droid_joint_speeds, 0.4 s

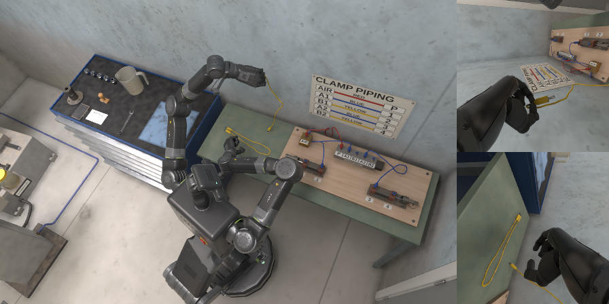R joints 115 -1 -101 120 38 -75 39, 396 148 121, 78 -13 -62, 17 99 0, 11, tips 18 28 106, 17 66 108, 7 44 74, -10 40 66, -21 39 60. L joints 130 30 -70 66 104 -75 -59, 571 115 491, 77 0 -64, 0 100 0, 0, tips 17 -39 106, 19 -52 109, 6 -45 62, -10 -43 56, -22 -42 50. Torso joints 234. Base. Camera -91 -534 1594, 25 42 -87, 66 -73 -16

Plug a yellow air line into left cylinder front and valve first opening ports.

[0.00, 0.00, 0.00, 0.00, 0.00, 0.00, 0.00, 0.88, 0.000, 0.000, 0.000, 0.000, 0.000, 0.000, 0.000, 0.000, 0.000, 0.000, 0.000, 0.000, 0.000, 0.000, 0.000, 0.00, 0.00, 0.00, 0.00, 0.00, 0.00, 0.00, 1.00, 0.000, 0.000, 0.000, 0.000, 0.000, 0.000, 0.000, 0.000, 0.000, 0.000, 0.000, 0.000, 0.000, 0.000, 0.000, 0.000, 0.000, 0.000, 0.000]
